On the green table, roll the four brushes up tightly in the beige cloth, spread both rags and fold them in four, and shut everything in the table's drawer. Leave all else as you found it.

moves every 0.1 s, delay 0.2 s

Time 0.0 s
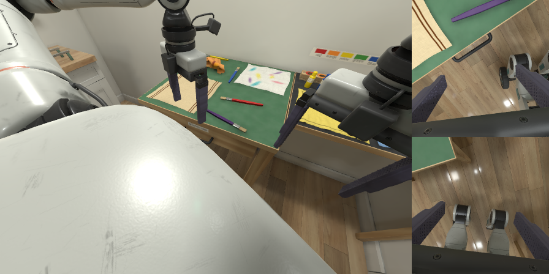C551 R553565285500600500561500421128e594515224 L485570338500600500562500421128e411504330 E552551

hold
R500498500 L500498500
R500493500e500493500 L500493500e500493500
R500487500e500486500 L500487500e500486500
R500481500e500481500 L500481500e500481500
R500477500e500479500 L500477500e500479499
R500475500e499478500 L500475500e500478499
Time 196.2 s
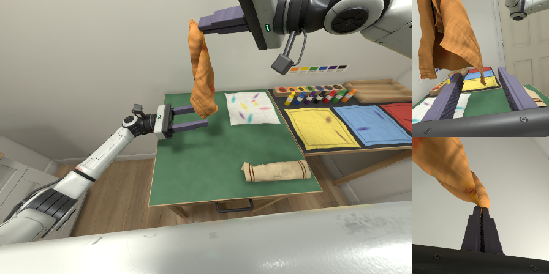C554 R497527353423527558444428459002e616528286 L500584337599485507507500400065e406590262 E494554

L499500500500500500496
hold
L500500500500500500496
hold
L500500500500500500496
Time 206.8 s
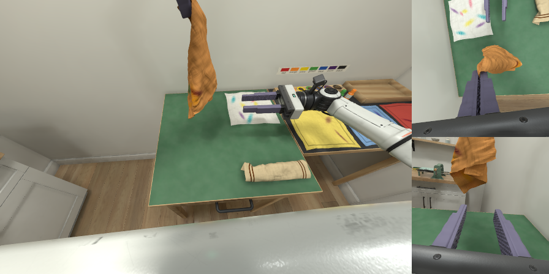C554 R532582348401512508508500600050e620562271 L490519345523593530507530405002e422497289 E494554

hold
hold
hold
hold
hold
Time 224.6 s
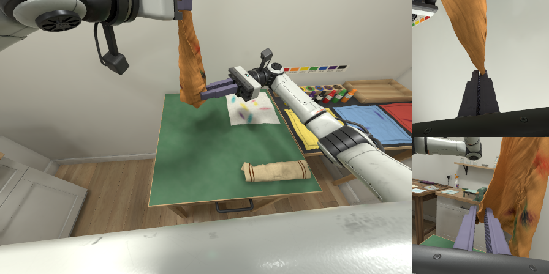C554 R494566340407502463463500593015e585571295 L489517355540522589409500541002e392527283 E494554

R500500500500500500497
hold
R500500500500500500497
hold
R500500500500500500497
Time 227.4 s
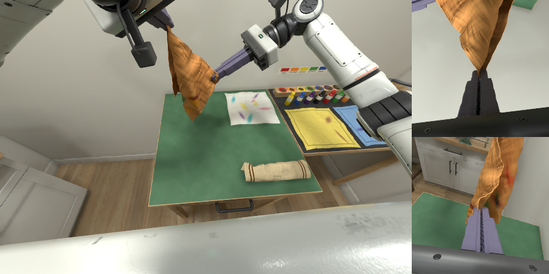C554 R504559352418556487480493598002e595547301 L475527357505547588412544482002e404527291 E494554

R504495507505504490500 L493508503493490492500
R504496507504504490500 L494508503493489492500
R503496507504503490500 L495508502493489492500
R503496507505503489500 L495508502493490492500e503494501
R503496507505504489500 L494508503493490492500e500488499
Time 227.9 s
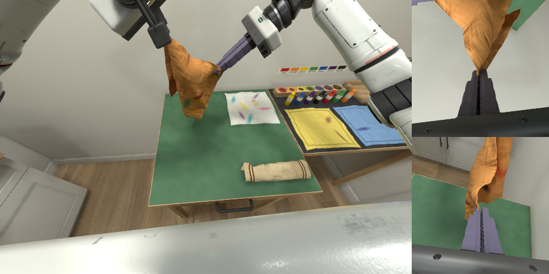C554 R507557356430572498485488598002e593539303 L471532359496560580425552458002e409527293 E494554

R503496506504504490500 L494508503492489492500e501487499
R503496507504504490500 L495508503492489492500e501489499
R503496507505504490500 L495508503493490492500e501490499
R503496507505504489500 L495508503493490492500e501491499
R503496507504503489500 L495508503493490492500e503493500
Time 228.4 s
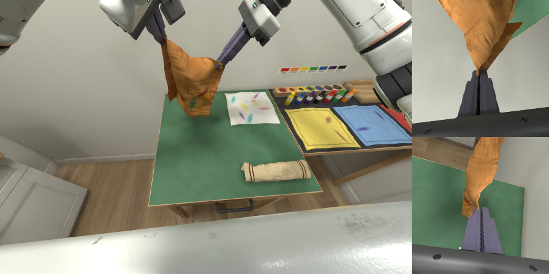C554 R508554360446584509489482598002e590531305 L468536360491572569445554437002e410521293 E494554

R503496507504503490500 L496509503492490492500e503493500
R502496506505504490500 L496508503492489492500e504492500
R502496506505504490500 L496508503493489492500e505495501
R502497506505504489500 L495509503493490492500
R502496506505504490500 L496509504493490492500
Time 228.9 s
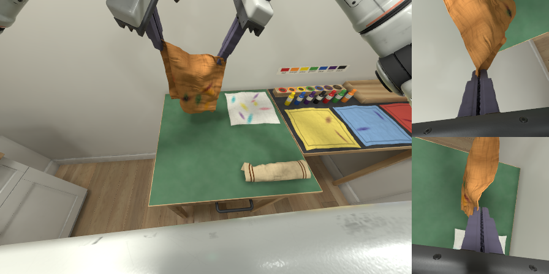C554 R510552363465592520492476597002e584523306 L466541362490582556468550420002e412517293 E494554

R501496506504504490500 L497509504493489492500
R501497506504503490500 L497509504493489492500
R501497506505503489500 L496509504493490492500
R501497506505504489500 L497509504493490492500
R501496505504504490500 L498508504494490493500
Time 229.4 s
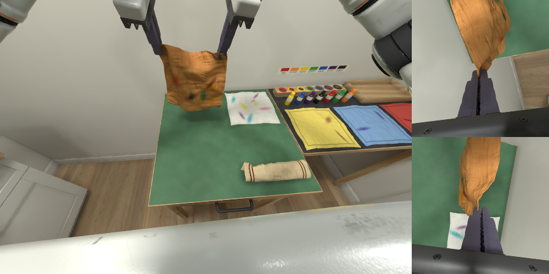C554 R511550367486594530493469595002e576517308 L464546364494591542492541409002e415519294 E494554

L499505502496494495500
R500499501
R500500500501500500500
R500500500
hold
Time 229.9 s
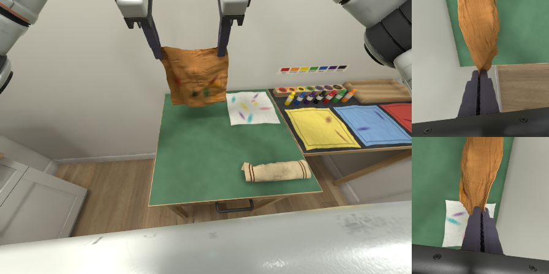C554 R511549369498594534493466594002e571514308 L463549365498594534506534406002e417520295 E494554

hold
hold
hold
hold
hold
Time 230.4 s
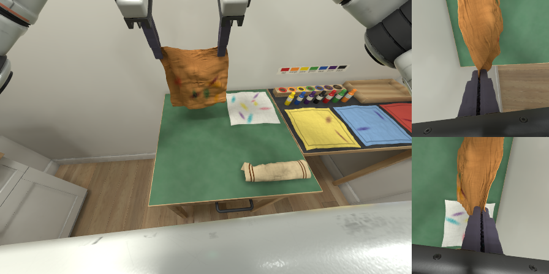C554 R511549369498594535493465593002e571514308 L463549365498594534506534406002e417520295 E494554

hold
hold
hold
hold
hold
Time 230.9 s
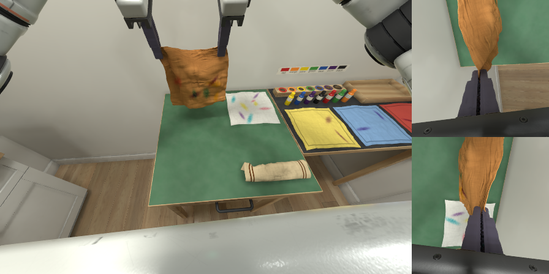C554 R511549369498594535493465593002e571514308 L463549365498594534506534406002e417520295 E494554

hold
hold
R500512510 L498512510
R501524520501500500500e499510502 L496524520502500500500
R501529522502500500500e501512502 L496529521
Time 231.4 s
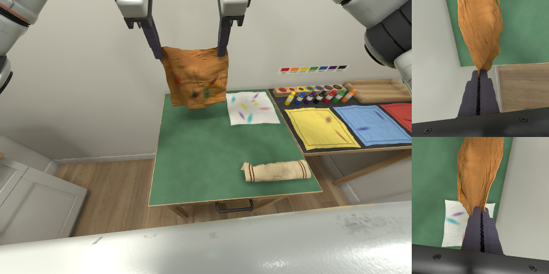C554 R511549369498594535493465593002e571514308 L463549365498594534506534406002e417520295 E494554

R501526517503500500500e502512502 L496526517503499501500
R501525511503500500500 L498524511
R500524507503500501500 L499525506502500500500
R500524501503500501500 L499525501503500500500
R500524495502500500500 L500524495503500500500
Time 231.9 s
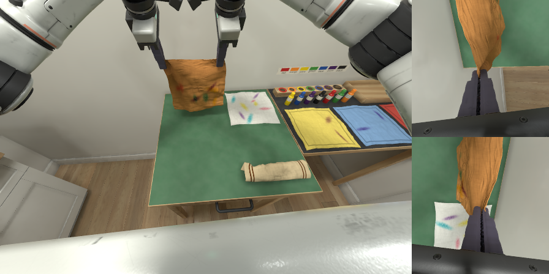C554 R512563378498593538493462592002e571521309 L461563374497593537506537408002e417527296 E494554

R501523490502500500500 L500523490503500500500
R501523487502500500500 L501523486
R502523483502500500500 L501522483502500500500
R502522480502500500500 L501522480502500500500
R502522479502500501500 L501522479502500500500
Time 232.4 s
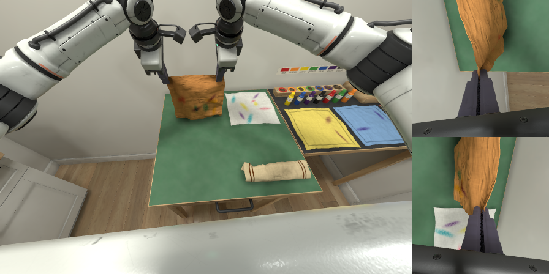C554 R512576375497591542493458590002e577528309 L461576371497591542506542410002e410537294 E494554

R502522478502500501500e515509495 L502522478502500500500e485511491
R502521479502500500500 L502521478502500500500
R501521479502500500500 L501520479502500500500
R501521480503500500500 L501521480502500500500
R502520481503500500500 L501521481503500500500
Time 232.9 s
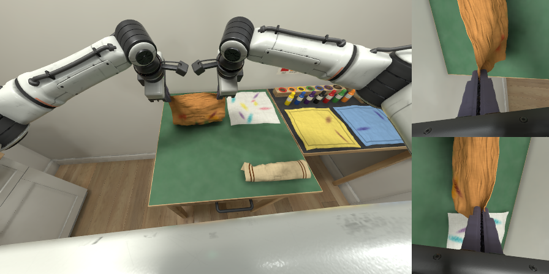C554 R513588363497588547494453588002e586534306 L462588359497588547506547412002e402544289 E494554

R502520480502500500500 L502520480503500500500
R502520479503500500500 L501519479502500500500
R502519479503500500500 L501519479502500501500
R502519479503500500500 L501519479503500501500
R502518479503500500500 L502518479503500500500
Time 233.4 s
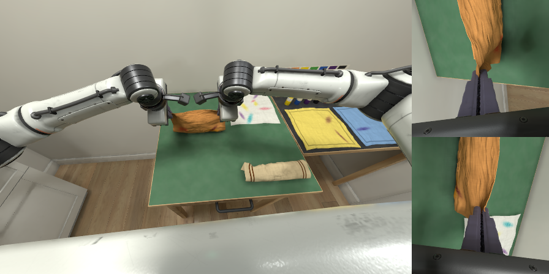C554 R514601351496585553494447585002e591542303 L463601347497585552506552415002e396553283 E494554

R502518478503500500500 L502517478503500500500
R501517478502500500500 L501517478503500500500
R501516478503500500500 L501517478503500500500
R501515478504500500500e500510498 L502516478503500501500
R502515477504500500500e499510498 L502515477504500501500
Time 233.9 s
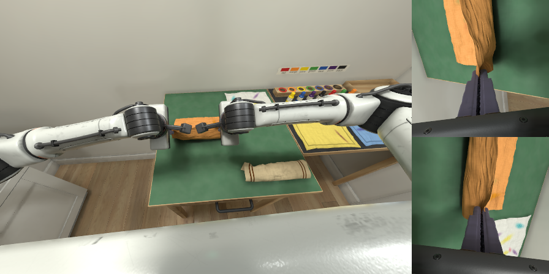C554 R515611339496582557494443582002e592549301 L464611335496582557506557418002e393560278 E494554

R502514477504500500500 L502514477504500500500
R502514477504500500500 L501514477504500500500
R502514477504500500500 L502513476504500500500
R502513476504500500500 L502512476504500501500
R502512475504500500500 L501512476504500501500e503512494
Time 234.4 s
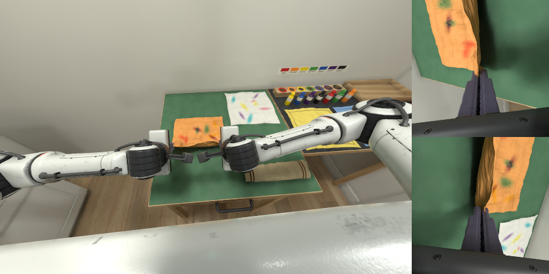C554 R516618327496577563494437577002e591555300 L464618323496578563505563422002e392566274 E494554

R501511477503500500500 L501511477504500500500e503511494
R501507486502500500500 L501506486
L501502496
hold
hold
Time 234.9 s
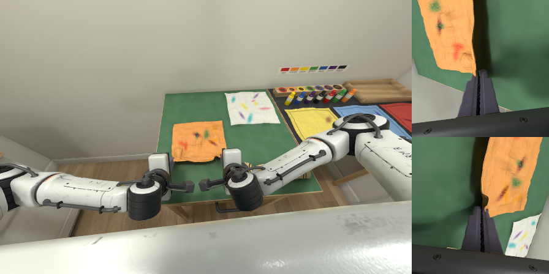C554 R517624315495573568494432573002e588564298 L465623312496573568505568427002e393572270 E494554

hold
R502500500 L499500497
R504500499 L498501494
R504501498 L497501492
R504501498 L497501493
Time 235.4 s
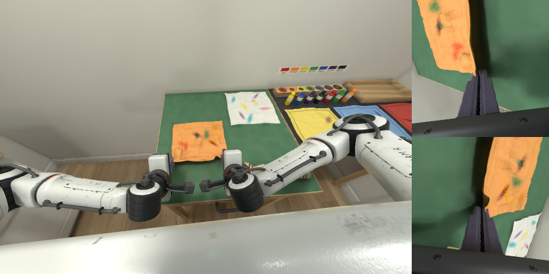C554 R517624315495573568494432573002e589563298 L465624310496573568505568427002e393572270 E494554

L498500496
L499500498
R501500500
hold
R501500500500500500518 L499500500500500500518
hold
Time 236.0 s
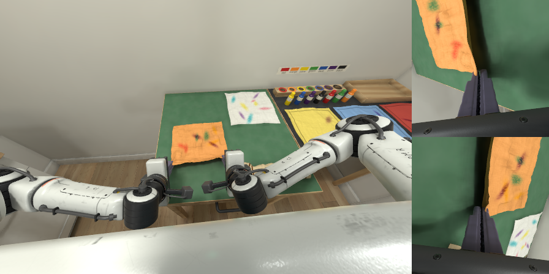C554 R518624314495573568494432573002e590563297 L464624308496573568505568427002e392572269 E494554

hold
hold
hold
hold
hold
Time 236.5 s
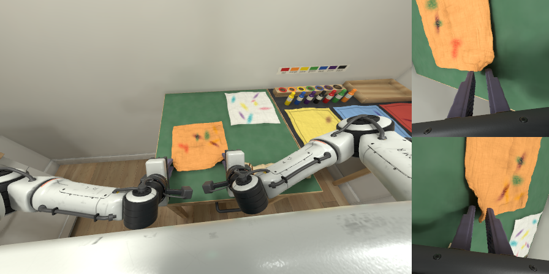C554 R518624315495573568494432573020e590563297 L464624308496573568505568427020e392572269 E494554

hold
R502500490496500500500 L500500491496500500500
R504500481491500499500 L499500483491500500500
R505499480489500499500 L499499482489500499500
R504498483489500499500 L499498484489499499500
R502498488489500499500e504491502 L499498488489499500500
R501497493490501499500e504490503 L499497493490500499500
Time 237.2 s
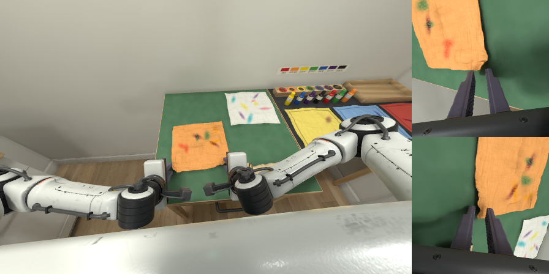C554 R520624307496581558494442581020e592562297 L464623302496582558505558419020e391571269 E494554

R501492496491501500500e504489502 L498491497491500499500
R500484499492500500500 L499484499492500500500
R500476500493500499500 L500476500493500500500
R500472500494500499500 L499472501494500499500
R500481500 L499481500
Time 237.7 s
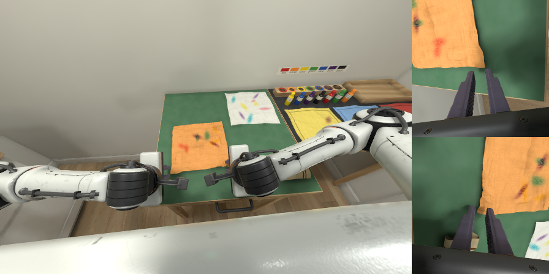C554 R521618304497590543494457590020e594555299 L463618299497590543506543410020e391566272 E494554

hold
R500500500
R500500500
L500500500
hold
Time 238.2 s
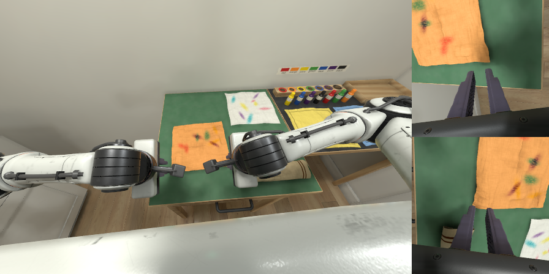C554 R521612304497592539493461592020e594553300 L463611299497592539507539408020e391564273 E494554

R499500504499503501514 L501500504499497500514e502494506
R498500512498510502500 L502500512498490498500e505489511
R498501518497514503500 L502500517497486497500e507491511
R497501519496515503500 L502501518497485497500e508494510
R497500519497516503500 L503500517497485497500e507492510
R497499519497516503500 L502500517498484496500e507491509
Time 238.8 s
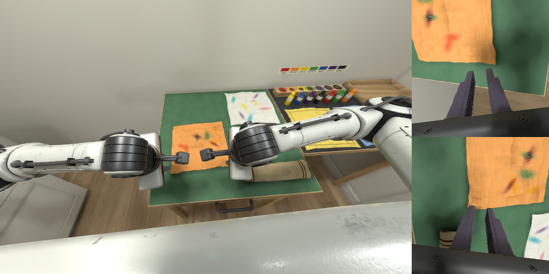C554 R520612309500593537506463593023e593553300 L463611303495593536519536409032e393561277 E494554

R497500518497515503500 L502500517498484496500
R498500518497515503500 L502500518497485497500
R498500518497515503500 L502500517497485497500
R497500518497515503500 L502501517498485497500
R497500518497515503500 L502501516498485496500e507492507
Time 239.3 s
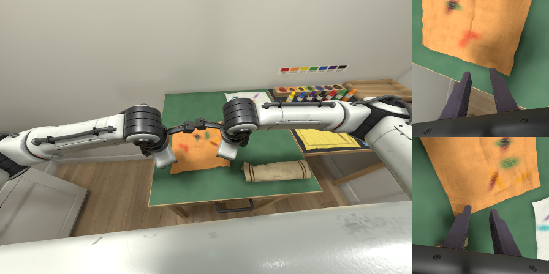C554 R518612320505596529538472588034e589554302 L465611314491596527550528418034e399559282 E494554

R498501517497515503500 L501500517497485496500e505490507
R498501517498515503500 L502500517497485497500e508495507
R498501517497515503500 L502501516498485497500
R498500517497515503500 L501500516498485497500
R498500517497515503500 L500501516497485496500
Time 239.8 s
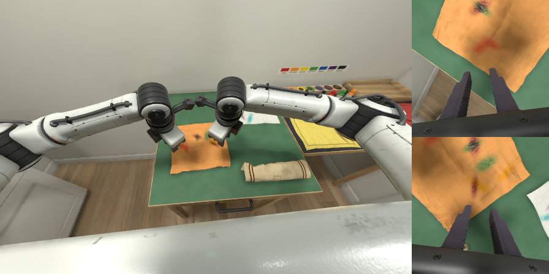C554 R517612330507598521564479574034e585555303 L466612323490598519574520436034e403556286 E494554

R498501516497515503500 L500501517498485496500
R498501516497515503500 L501501516498485497500
R498501517497515503500 L501501516497485497500
R498501517497515503500 L501501516497485497500
R498501516498515503500 L500501516498485497500
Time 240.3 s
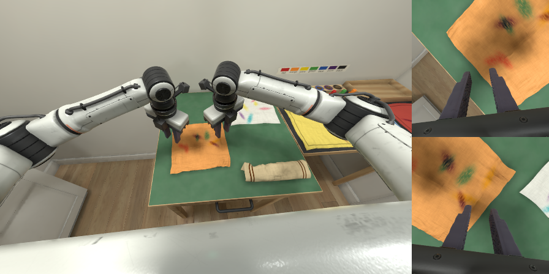C554 R516612339506599512584488553034e581555304 L466612332492599511591512459034e408557288 E494554

R499501516498515503500 L500501516498485497500
R499501516497515503500 L500501516498485496500
R498501517497515503500 L500501516498485496500
R498501516497515503500e490495504 L499502515498485497500
R499502516497516503500 L499502515498485497500
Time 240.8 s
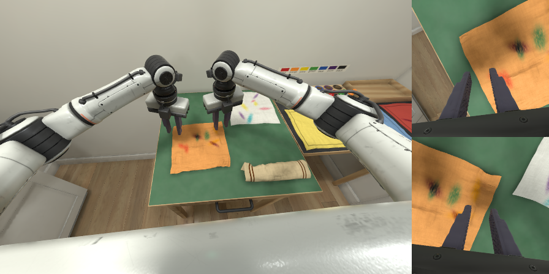C554 R515613348503600504596496527034e575556306 L466613341496600504599504487034e413557291 E494554

R499503516498512502500 L499503516498488498500
R498506516 L499505516
R498509516501501500500 L499510515501499500500
R499514515 L499514515
R499517515 L498517515
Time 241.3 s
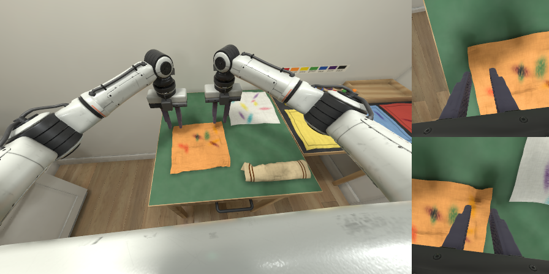C554 R514615356500600500600500508034e570554307 L466615349500600499600501507034e418556292 E494554

R500519515 L499518515
R499514511 L499515511
R499506505 L500507505
R500501501 L500501501
hold
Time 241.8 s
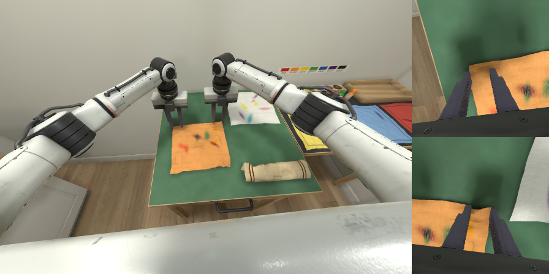C554 R514624364500600500600500507034e563555307 L465624357500600500600500507034e425557294 E494554

hold
R500503500 L500503500
R500506499 L500506501
R499508499 L501508501
R499508499 L501508501
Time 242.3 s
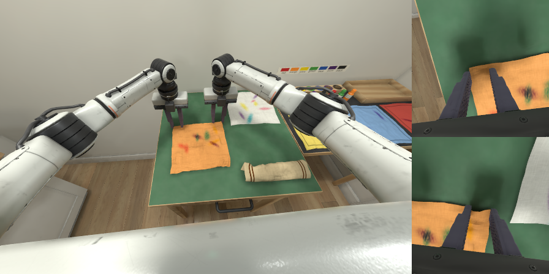C554 R514625364500600501600500507034e563556307 L465625357500600500600500507034e425558294 E494554

R499508498 L500508501
R499507498 L500507501
L500504500
R500501500 L500501500
hold
